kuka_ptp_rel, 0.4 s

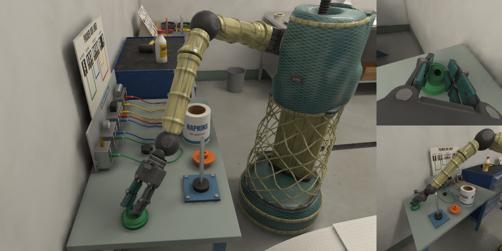R joints 111 8 20 69 -135 -14 -63, 1103 -149 865, 79 5 -61, 7 -100 1, 35. Torso joints 606. Base. Camera 1439 369 1577, -64 -53 -56, -64 77 0

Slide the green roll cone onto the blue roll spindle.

PTP_REL {A1 6.70, A2 -1.92, A3 -4.08, A4 3.81, A5 5.34, A6 2.69, A7 -0.67}
GRIP(25.0)
